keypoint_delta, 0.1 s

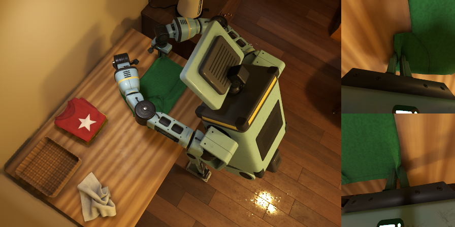R 84 1398 929, 6 100 -3, -84 7 54, 10. L -121 1398 737, 3 100 -7, 44 -7 -90, 10. Base. Camera 1412, 9 92 37, 100 -10 0

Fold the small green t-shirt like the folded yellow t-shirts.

R502502500497500502504500496 L500504497499499504503499496 B500500500
